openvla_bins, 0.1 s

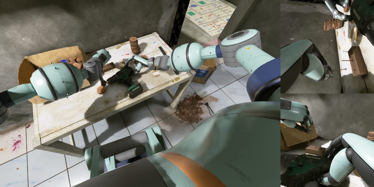R -68 -146 746, -68 49 54, -54 -84 7, 42, tips 15 14 124, 24 72 126, 6 71 126, -10 43 55. L -224 -194 700, -52 -19 84, -64 74 -23, 0, tips 15 -40 125, 16 -53 126, 6 -45 65, -10 -42 58. Camera 597, 0 -52 -85

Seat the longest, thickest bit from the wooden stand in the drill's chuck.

128 128 128 128 128 128 72 128 128 128 128 128 128 128 128 128 128 128 128 128 134 124 125 134 103 0 128 128 128 128 128 128 128 128 128 128 128 128
